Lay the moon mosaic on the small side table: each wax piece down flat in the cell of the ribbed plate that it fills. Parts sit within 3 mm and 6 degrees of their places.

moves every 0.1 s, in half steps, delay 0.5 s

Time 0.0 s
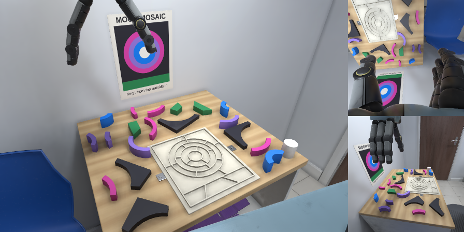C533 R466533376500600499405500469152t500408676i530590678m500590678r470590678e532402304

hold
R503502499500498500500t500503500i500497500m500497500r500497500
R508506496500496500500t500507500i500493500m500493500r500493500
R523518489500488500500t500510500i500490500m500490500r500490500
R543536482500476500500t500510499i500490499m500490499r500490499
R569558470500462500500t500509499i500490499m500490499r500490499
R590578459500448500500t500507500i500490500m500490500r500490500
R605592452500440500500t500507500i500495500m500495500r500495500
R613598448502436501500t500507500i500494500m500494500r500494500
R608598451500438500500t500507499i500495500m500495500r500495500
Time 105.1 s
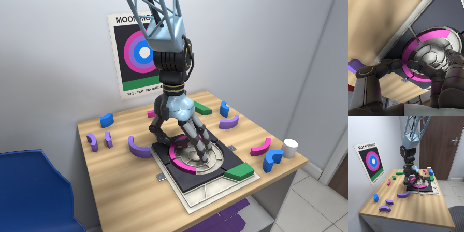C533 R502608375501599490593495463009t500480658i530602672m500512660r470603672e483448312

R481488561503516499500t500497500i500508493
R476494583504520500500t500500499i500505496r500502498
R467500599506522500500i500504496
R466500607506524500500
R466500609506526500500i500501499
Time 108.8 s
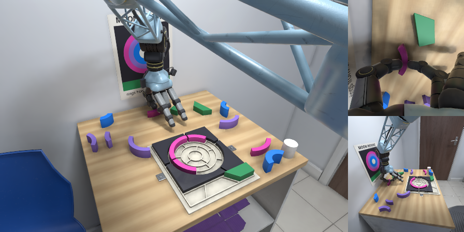C533 R486611431500600500566500425009t500480659i530625657m500513660r470624657e480482331

R500500500i500492506r500492506
R500496500i500492506r500492506
R500488500i500492505r500493505
R500468500
R500450500
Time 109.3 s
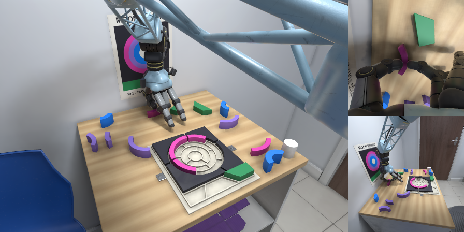C533 R486611431500600500566500425008t500481658i530619662m500512660r470619662e480482331

R501440498i500496502
R503444497
R507460494500496500500e498478489
R514478486498490499500
R530492466498478499500
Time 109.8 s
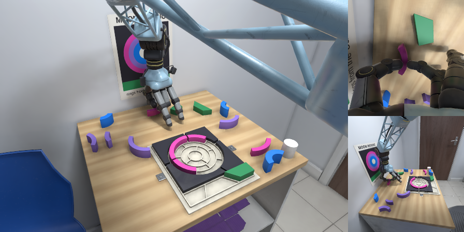C533 R486608431500600500566500425007t500481658i530606670m500512660r470608670e480480330

R549498448500466500500
R567498429500454500500
R580498417501446498500
R586500408501442498500
R588500407498440499500
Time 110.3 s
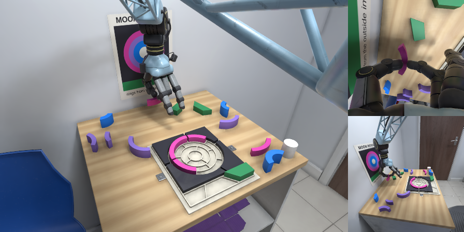C533 R487596429500600500568500427007t500481658i530603672m500512660r470608670e480472327

R589500405498438499500
R588500407499438497500e561428484
R586500406499440497500e565434486
R583500409499442497500e570440490
R574500423498450499500
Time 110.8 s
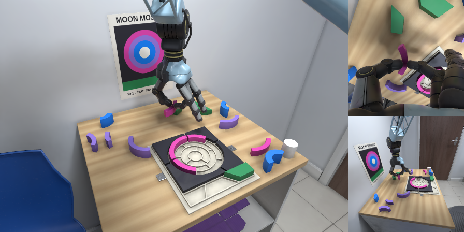C533 R504596410500600501592501462007t500481658i530603672m500511660r470608670e487453321

R560498437498460499500
R537500458498474499500
R522502476498486499500
R510510491498494499500
R503516497
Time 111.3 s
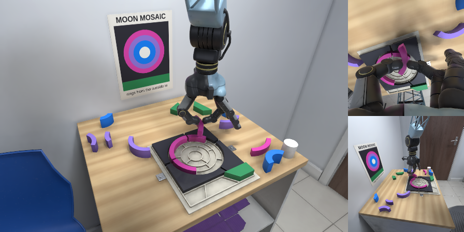C533 R526596385500600501598500517007t500481658i530603672m500511660r470608670e506434318

R500520500
R500520500
R500516500
R500508500
R500502500
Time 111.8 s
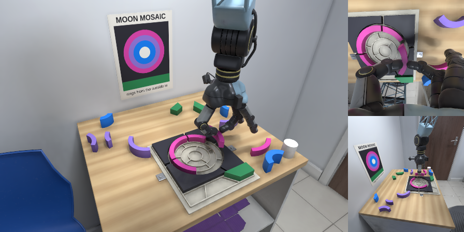C533 R536596375500600500592500539007t500481658i530603672m500511660r470608670e516428318

hold
hold
hold
hold
hold
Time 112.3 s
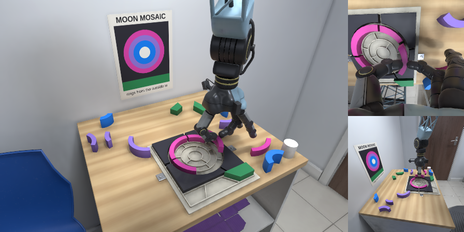C533 R536601375500600500592500539007t500481658i530603672m500511660r470608670e516431321

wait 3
R500506500
R502512501
R502518501
R502520501499500502500
R502520501
R502516501
R500510500
R500508500
R500508500
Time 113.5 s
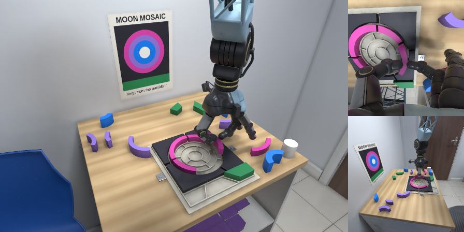C533 R536603375500600500592500539007t500481658i530603672m500511660r470608670e516432322

R500508500
hold
R500502500
hold
hold
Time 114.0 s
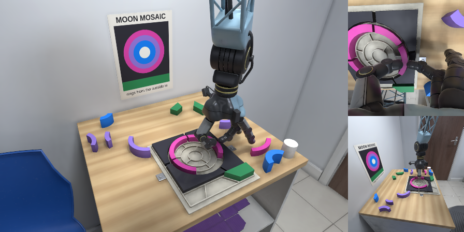C533 R536607375499600499592501539007t500481658i530603672m500511660r470608670e518435325

hold
Rt500502500m500497499
R500498500t500499500m500499500
Rm500501500
R500498500
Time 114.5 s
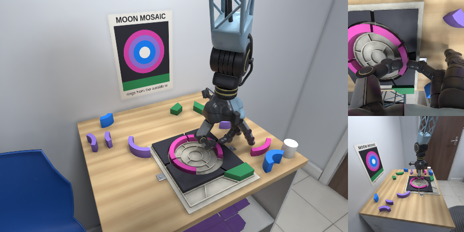C533 R536608375499600499592501539007t500481658i530603672m500511660r470608670e518435326

R500496500t500498500i500503498m500503500r500502499
R500488500t500495500i500512493m500508500r500509493
R499476502t500493500i500515490m500511500r500511492
R500466506t500490501i500515490m500512500r500510492
R499468521500496500500t500489500i500510492m500512500r500509493
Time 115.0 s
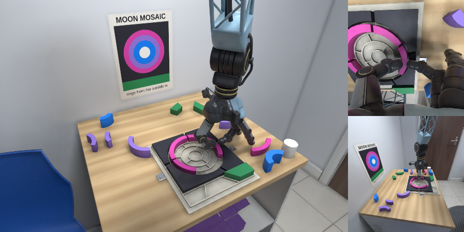C533 R536608375499600500592501539008t500480658i530603672m500511660r470608670e518435326

R495476541500494500500t500488501i500507494m500511500r500506495
R493488570499490497500t500491502m500509500r500504496
R489496592501486498500t500495501r500502498
R487500610500482500500t500499500i500501499
R488498619500480500500t500500499e490554543
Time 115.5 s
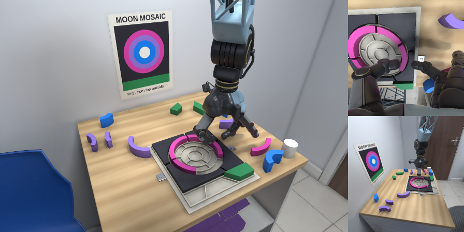C533 R536602376499600500592501539028t500472659i530619662m500524660r470619662e517433323

R488498624500480500500t500501499r500505496
R485500620503482499500
R486500617503482499500r500502498
R487500610502482501500
R489502592502486501500
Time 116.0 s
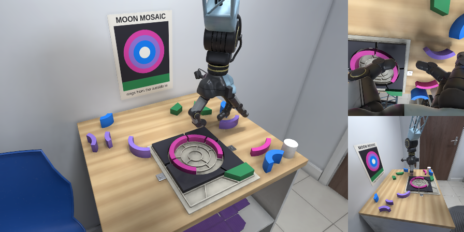C533 R533600399499600499587501550048t500463659i530624657m500534660r470621660e515439328

R494502568504490501500
R495500541504494501500
R497500520
hold
hold
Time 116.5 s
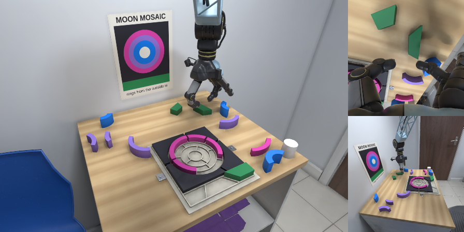C533 R530600429500600499577501564048t500463658i530624657m500534660r470624657e515456340

hold
hold
hold
hold
hold
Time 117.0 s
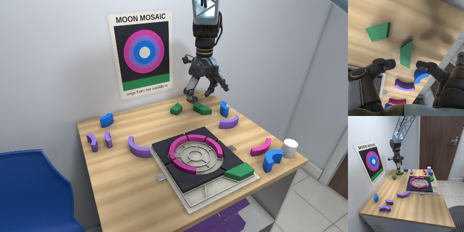C533 R529601437500600500575500567048t500463658i530624657m500534660r470624657e516462345

R500508500t500503500m500497500
R502516501498500499500t500504500m500495500
R502526501m500495500
R500532500497502501500m500495500
R499534497t500505500m500495500
R501528498t500506500m500495500
R500520500m500495500
R500514500t500504500m500495500
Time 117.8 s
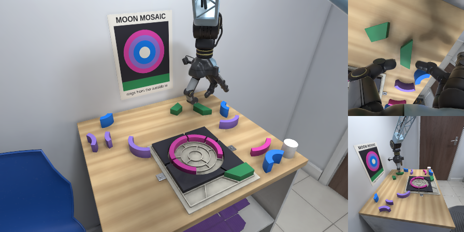C533 R529602437500600500575500567044t500465658i530624657m500532660r470624657e516463345

Rt500503499m500495500
Rt500503499m500499500
Rt500500499i500499501m500497499r500499501
Ri500494505m500496498r500494505
Rt500501499i500493506m500495498r500493506
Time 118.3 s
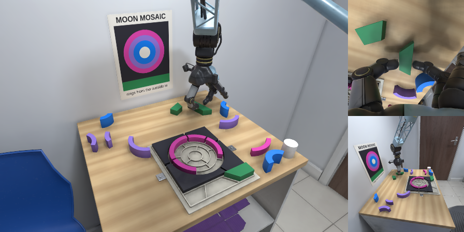C533 R529610437499600498575501566030t500471658i530624657m500525660r470624657e517468348

Ri500492506r500492506
Ri500492506r500492506
R500496500i500492505r500493505
R500488500i500494504r500493504
R500468500t500503499i500496503r500495503e492482488
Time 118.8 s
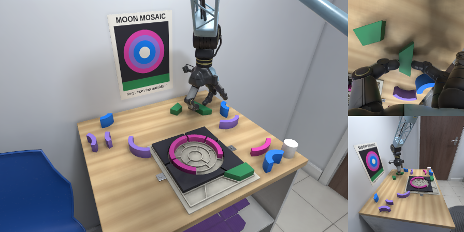C533 R529610437499600498575501566026t500472658i530621660m500522660r470621660e517468348

R501450498
R499440497
R501442498
R501458492500504500500
R501478481500510500500
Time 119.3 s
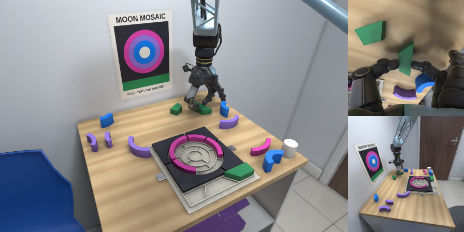C533 R529609437499600498575501566026t500472658i530610668m500521660r470609668e517468348

R501492458500522500500
R501498434500536500500
R503498407500550500500
R505500391498558499500
R504500380498562499500
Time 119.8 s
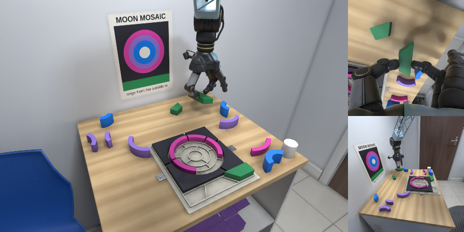C533 R529596436499600499577501564026t500473658i530609669m500521660r470608669e516459343

R503500377500564500500e462452437
R503500377500566500500
R503500377498566499500
R503500377498564499500
R503500377498564499500
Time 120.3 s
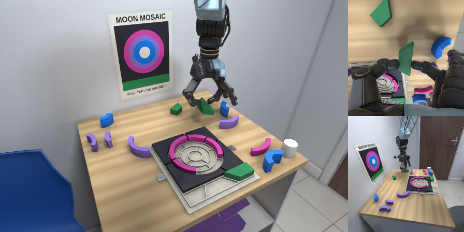C533 R530596414499600499596501529026t500473658i530609669m500521660r470608669e510448333

R503500377498564499500
R502500379498564499500
R502500379497564501500e480472445
R503502384497562501500e483476449
R504502399498552499500
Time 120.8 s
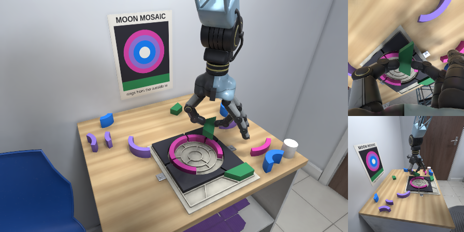C533 R531595381499600501595501469026t500473658i530609669m500522660r470608669e503435317

R503502418496542499500
R501500445496528499500
R500502470498516499500
R500508489
R501516498
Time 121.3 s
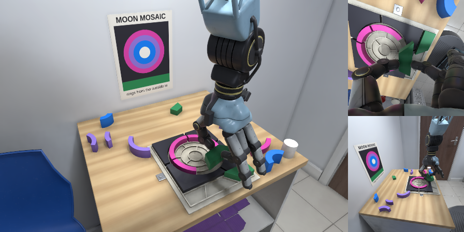C533 R531595350499600501562501422026t500473658i530609669m500522660r470608669e499426302

R499520502
R500520500
R500514500
R500508500
hold
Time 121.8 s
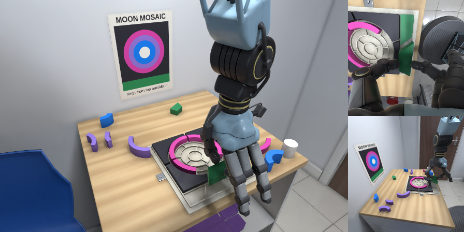C533 R532596339500600500547500412026t500473658i530609669m500522660r470608669e499424297

R500500500
hold
hold
hold
hold
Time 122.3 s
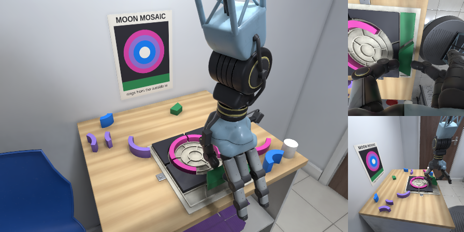C533 R532600340500600500547500412026t500473658i530609669m500522660r470608669e498426302

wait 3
R502506501499500502500
R503512499497502503500
R503518499497502503500
R502520501497500503500
R502520501
R500516500
R500510500
R500508500
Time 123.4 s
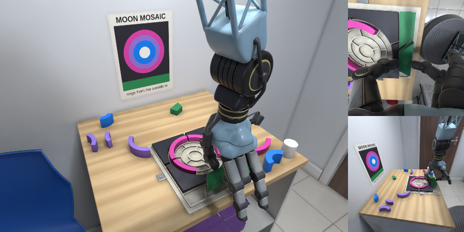C533 R532602340499600498546499411026t500473658i530609669m500522660r470608669e499427304

R500508500
R500506500
R500504500
R502504501
hold
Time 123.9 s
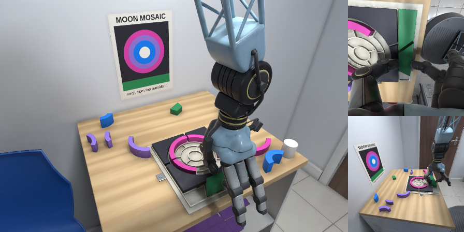C533 R532606340498600497546499411026t500473658i530609669m500522660r470608669e499431309

hold
hold
R500500500t500501500m500498499
Rt500500501m500499500
R500498500t500499500m500501500
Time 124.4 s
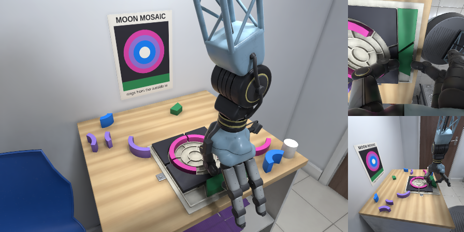C533 R532608340498600497546499411026t500473658i530609669m500522660r470608669e499432310

hold
R500494500t500498500m500502500
R500490500t500496500i500507495m500506500r500507495
R502476501t500494499i500511492m500508500r500512492
R506468502t500496499i500512491m500507500r500512492
R518468509500498500500t500498500i500509493r500509493
R534476517501496498500i500506495
R560488533501492498500r500503497e522502521
R578496544501490498500r500504496e531510542
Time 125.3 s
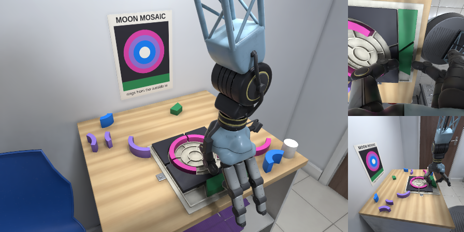C533 R532607340498600497547499412028t500471658i530609669m500523660r470608669e500431309

R594500552503488499500i500501499e544516555
R601500555503488499500r500505496
R601498555503488499500r500503497
R594498552501488498500r500503497
R578500542501490496500r500501499
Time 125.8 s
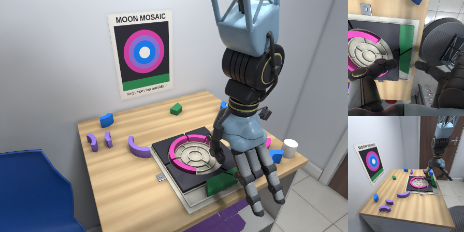C533 R539600343498600498549499413041t500467658i530623658m500531660r470621660e503427307

R556502532503492499500
R534500519503496499500
R518500509
hold
hold
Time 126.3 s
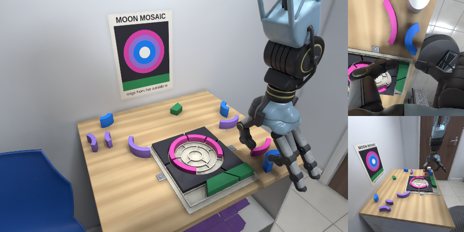C533 R564600357499600499559500419041t500467658i530624657m500531660r470624657e516432321

hold
R500500500
hold
hold
hold
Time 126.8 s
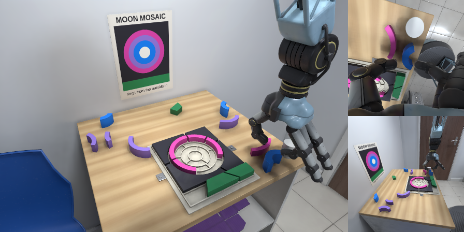C533 R573600362500600500562500421041t500467658i530624657m500531660r470625657e521433326

R500504500t500504500m500497500
R500508500t500506500m500495500
R498512499
R498512499499500502500t500504500m500495500
R498514499m500495500
R500514500t500503500m500495500
R500514500m500495500
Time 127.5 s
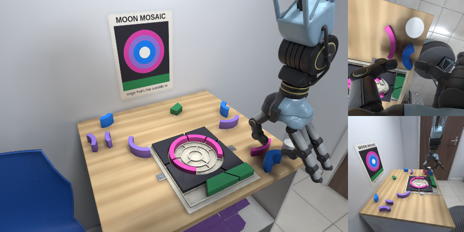C533 R573601362500600500562500421038t500468658i530624657m500529660r470625657e521434326

R500512500t500504499m500495500
R500508500t500504499m500495500
R500504500t500504499m500495500
Rt500504500m500495500
Rt500504500m500495500
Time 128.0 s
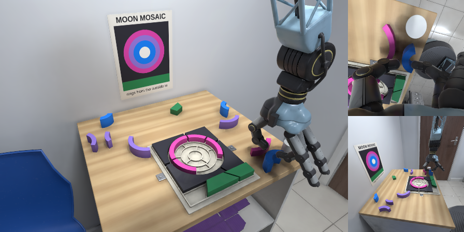C533 R572604362499600500562500421025t500474658i530624657m500522660r470625657e522436329

Rt500504500m500501500
Rt500500499m500498499
R500502500t500501498i500495504m500495497r500495504
Ri500493506m500494497r500493506
R500500500t500502499i500492506m500494498r500493506
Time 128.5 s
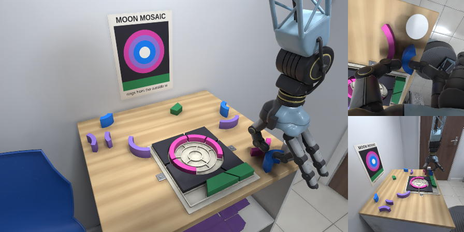C533 R572606362499600500562500421013t500479658i530624657m500515660r470625657e523437330

R500496500i500492506r500492506
R500488500i500492506r500492506
R500468500i500492505r500492506
R501450498i500492505r500492505e480474467
R500444500t500504498i500492505m500495497r500493504e478472462
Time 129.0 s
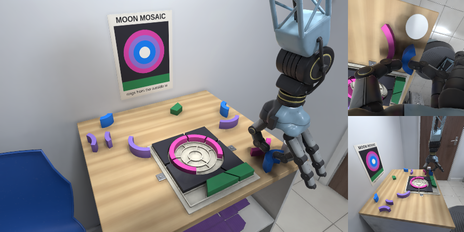C533 R572606362499600500562500421012t500479657i530619661m500515660r470620661e523437330

R498450499i500493504r500495503e484474464
R500466500i500494503r500494503e492482476
R500482500e496492488
R497494509
R493498519
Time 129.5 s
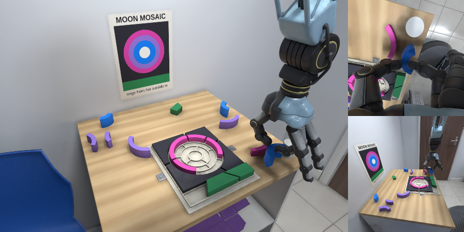C533 R572598362499600500562500421012t500479658i530607669m500514660r470608670e521433326

R483498541
R472500564
R463500589
R455500605
R451498614
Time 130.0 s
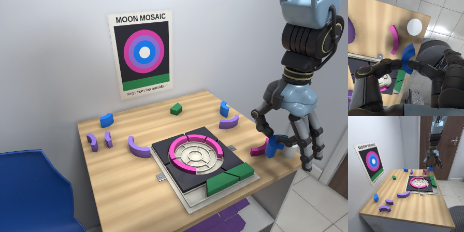C533 R572592363499600500562500421012t500479658i530600673m500514660r470601673e519429320

R450498616e464556529
R450498616502498501500
R450500616
R452500617
R452500617
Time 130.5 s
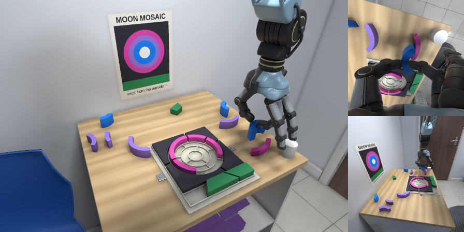C533 R563592384500600499562500421012t500479658i530600673m500514660r470601673e511437324

R450498616e492566538
R452498610
R460500596503498499500
R469500578
R479502552
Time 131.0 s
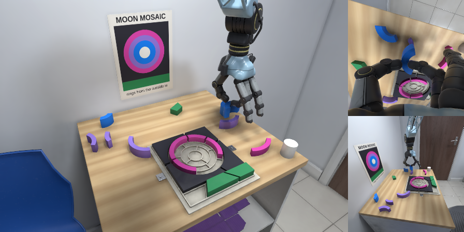C533 R551592415500600499562499422012t500479658i530600673m500514660r470601673e504453333

R490504528
R498514512
R499526504
R500542500
R500548500
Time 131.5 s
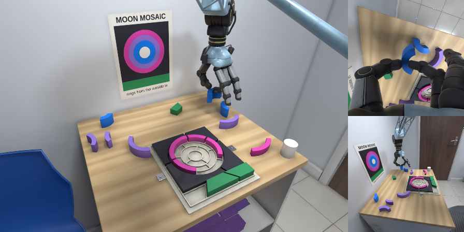C533 R540592440501600499563498422012t500479658i530600673m500514660r470601673e504469343

R500546500
R500538500
R500526500
R502512501
hold
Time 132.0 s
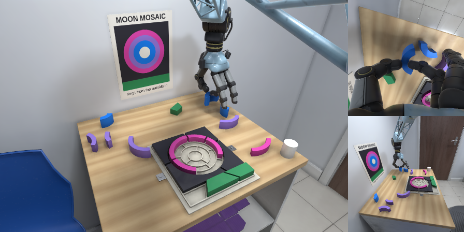C533 R539599443500600500563499422012t500479658i530600673m500514660r470601673e505475345

hold
hold
R501500498t500502500m500497499
Rt500501500m500499500
R500498500t500499500m500501500
